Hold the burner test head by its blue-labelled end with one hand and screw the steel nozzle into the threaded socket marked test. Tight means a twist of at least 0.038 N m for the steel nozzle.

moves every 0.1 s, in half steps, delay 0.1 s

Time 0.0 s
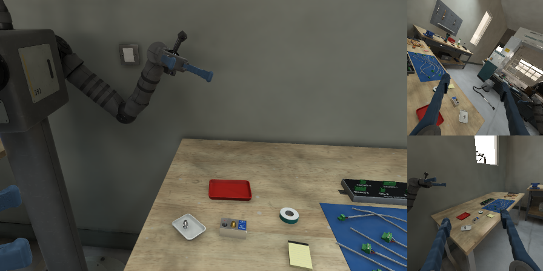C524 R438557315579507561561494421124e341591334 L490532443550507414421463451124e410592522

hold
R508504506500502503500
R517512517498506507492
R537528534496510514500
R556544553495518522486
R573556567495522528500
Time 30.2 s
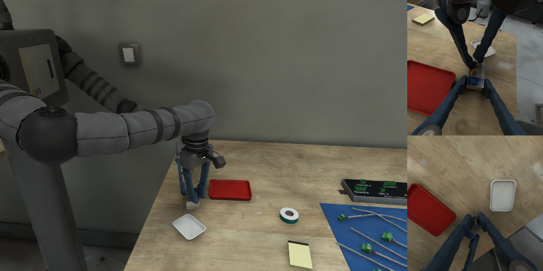C524 R492621406500600500430499429013e432544351 L488626419505571429400500493039e416587511

R490500495499640498500
R490498498499642498500
R489498499500642500500
R490500503500642500500
R491500505500634500510
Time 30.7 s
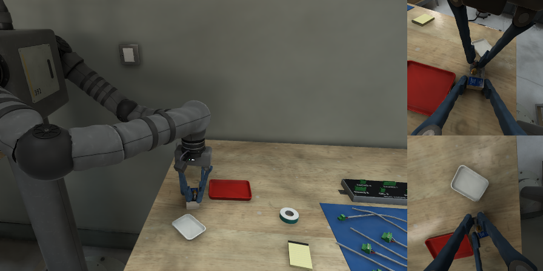C524 R490621406500600499401500516013e429551350 L488626419505571429400500493039e416587511

R494500505500596500505
R497500503500544500500
R502500499500468500500
R505500496501408502500
R509500495501372502500
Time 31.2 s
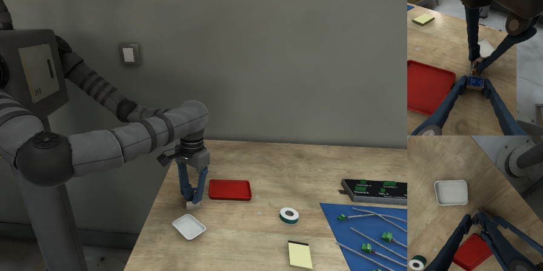C524 R489621406500600499421501561018e428555350 L488626419505571430400500493039e416587511

R510500497501362502500
R511500501500358500500
R510500502500358500500
R510500505500358500500
R510500505501366502492
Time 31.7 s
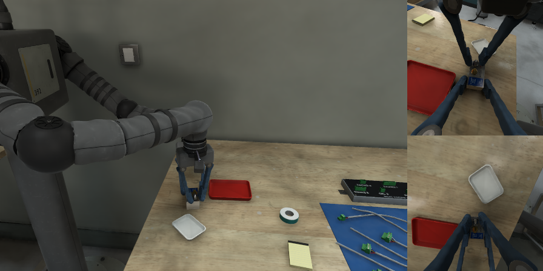C524 R491621406500600499405500470018e430547350 L488626419505571430400500493039e416587511

R507498505500404500500
R503500500500458500500
R497500497500532500500
R493500495500590500495
R492500494500628500500
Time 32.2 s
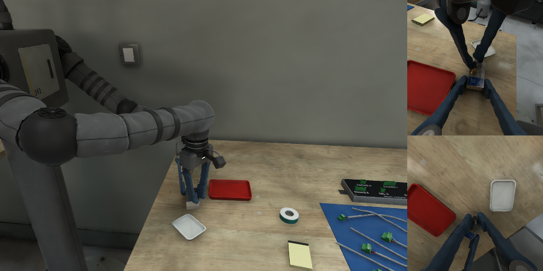C524 R492621406500600499430499429013e432544351 L488626419505571430400500493039e416587511

R490500495500640500500
R490500498500642500500
R490500501500642500500
R490500503500642500500
R491500505500634500510
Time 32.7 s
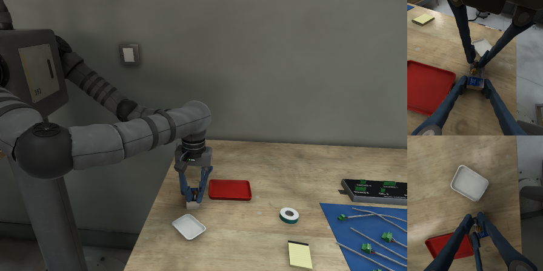C524 R490621406500600500404500527013e429550350 L488626419505571430400500493039e416587511

R493500504500594500505
R497500503500550500500
hold
R500500500500504500500
hold
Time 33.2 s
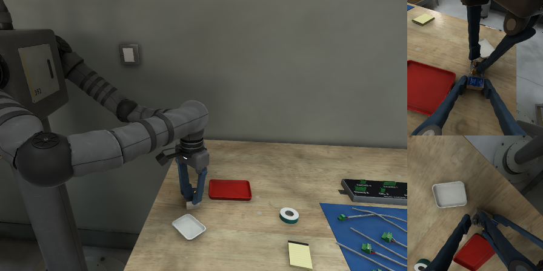C524 R489621406500600500431500572022e428555350 L488626419505571430400500493039e416587511

hold
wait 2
R503500497500452500500
R506500498500402500500
R510500497500368500500
R510500497500360500500
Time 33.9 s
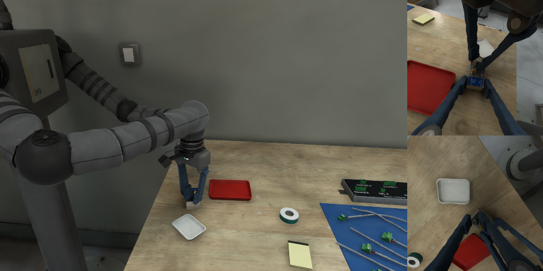C524 R490621406500600500415500553018e428553350 L488626419505571430400500493039e416587511

R510500499500358500500
R510500502500358500500
R510500505498358501500
R510500505498366501492
R507500505501404502500
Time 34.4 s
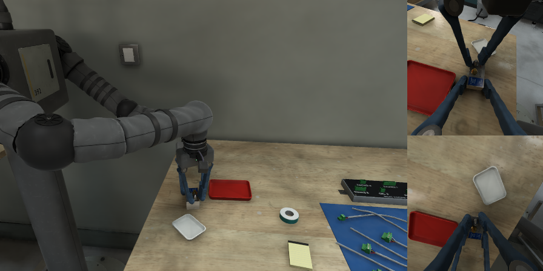C524 R492621406500600499413500450018e431546350 L488626419505571430400500493039e416587511

R503498503501458502500
R499500498500532500500e495514497
R493498495499590498495
R492498494500628497500
R490498495502640499500
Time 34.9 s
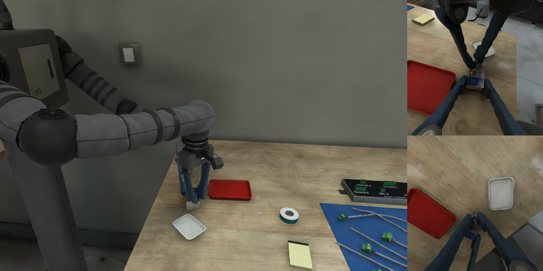C524 R492621406500600499424499435013e431545351 L488626419505571429400500493039e416587512

R490500498500642500500
R490500501500642500500
R490498503500642500500
R490498503500634500510
R493498504500594500505
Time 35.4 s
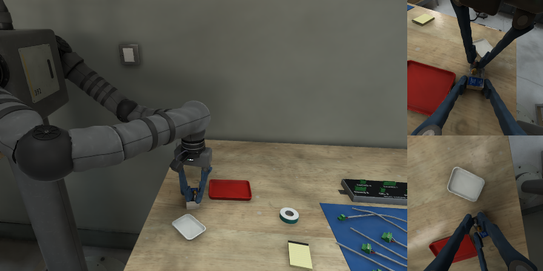C524 R490621406500600499407501537013e428552350 L488626419505571430400500493039e416587511

R497500503500542500500
R502500499500468500500
R506502498501410502500
R509500495501372502500
R510500497501360502500
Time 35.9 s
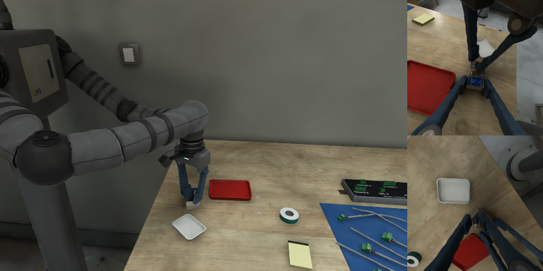C524 R489621406500600499415501553018e428553350 L488626419505571430400500493039e416587511

R511500498500358500500
R511500501500358500500
R510500505500358500500
R508500506500366500491
R507500505500406500500
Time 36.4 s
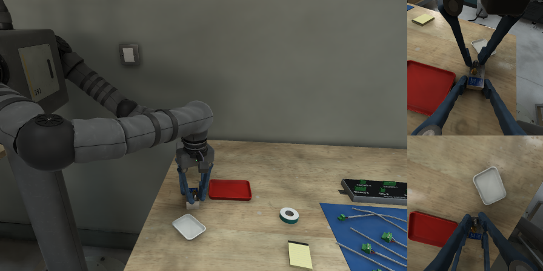C524 R492621406500600499413500450018e431546350 L488626419505571430400500493039e416587511

R504500502500458500500
R499500498500532500500
R495498494500590500500
R492498494500628500500
R490498495500640500496
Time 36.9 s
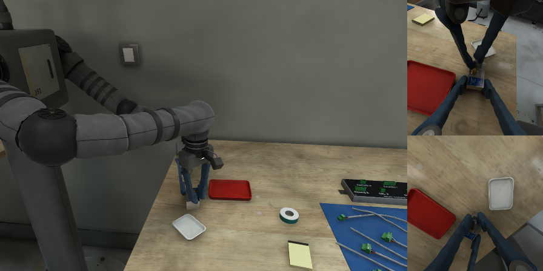C524 R492621406500600499430499429013e431545351 L488626419505571429400500493039e416587511

R489498499500642500504
R490498501500642500500
R490500503500642500500
R491500505500634500510
R493498504500594500505
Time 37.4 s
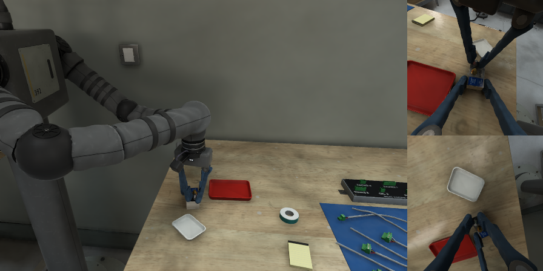C524 R490621406500600499407500537013e429552350 L488626419505571429400500493039e416587511

R497498503500542500500
R502498499500468500500
R507500496500410500500
R509500495500372500500
R510500497501360502500
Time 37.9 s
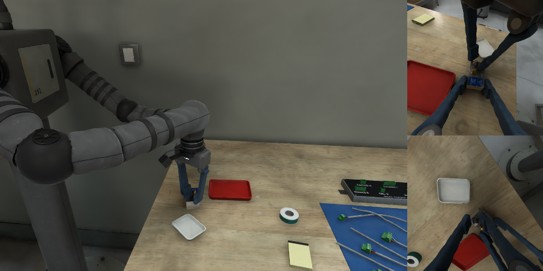C524 R490621406500600499415500553018e428553350 L488626419505571430400500493039e416587511

R510500499501358502500
R510500502501358502500
R510500505500358500500
R508500506500366500492
R507500505500406500500
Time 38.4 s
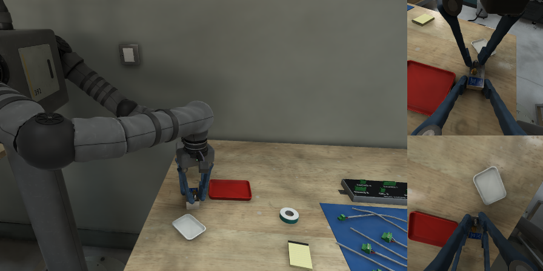C524 R492621406500600500413500450018e431545350 L488626419505571429400500493039e416587511

R501500502500458500500
R497500497500532500500
R493500495500590500500e489526493
R492500494500626500495
R490500495500638500500
